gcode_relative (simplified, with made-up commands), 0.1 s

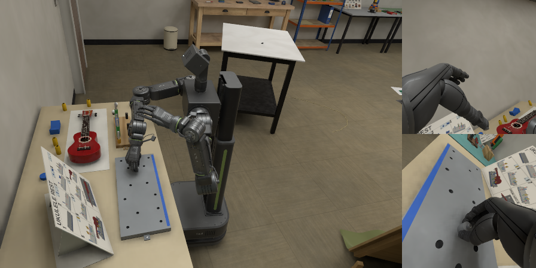R 385 280 862, 0 1 -100, 26 96 1, 12, tips 15 27 105, 19 52 106, 5 50 105, -9 36 47, -18 35 43. L 312 382 1233, 56 -64 -53, -66 4 -75, 81, tips 13 10 103, 18 -89 104, 3 -90 105, -11 -90 102, -24 -88 86. Base. Camera 307 1341 1844, -17 -79 -58, -99 14 9

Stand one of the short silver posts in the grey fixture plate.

T1 G91 G1 X0.0 Y0.0 Z0.0 A0.0 B0.0 C0.0 S0.0
